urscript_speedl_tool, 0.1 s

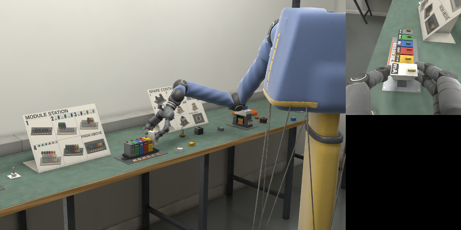R -100 749 2438, -50 74 -44, -67 -1 75, 51, tips 0 -36 176, 15 37 177, -15 37 178. Base. Camera 853, 0 25 97, 100 -1 0

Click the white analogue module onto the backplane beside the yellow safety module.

speedl(in_tool([0.000, 0.000, 0.000, 0.00, 0.00, 0.00]), a=5)
rq_move(195)
set_thumb([0.000, 0.000, 0.000])
set_index([0.000, 0.000, 0.000])
set_middle([0.000, 0.000, 0.000])
set_base([0.000, 0.000, 0.00])
